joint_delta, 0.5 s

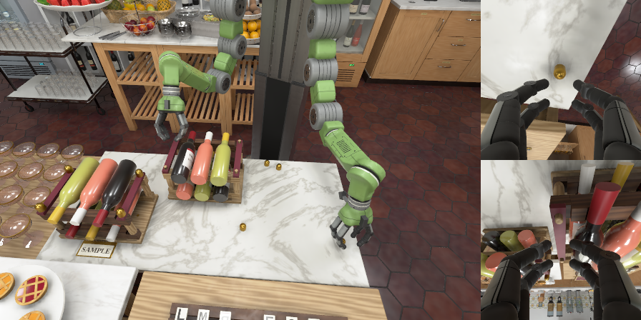R joints 4 -7 40 99 150 127 24, 556 -163 209, 49 22 -84, -42 91 0, 27, tips 18 -21 147, 18 21 147, -18 21 147, -18 -21 146. L joints 35 17 25 60 147 102 61, 544 529 58, 23 18 -96, -61 79 0, 37, tips 18 26 147, 18 -27 146, -18 -26 147, -18 26 147. Torso joints 748. Base. Camera 1026 397 809, -60 -34 -73, -50 87 0

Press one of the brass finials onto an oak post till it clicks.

R500500500500500500500499t500500500i500500500m500500500r500501500 L496517453471533422539482t500497500i500503500m500505500r500497500 B500500500
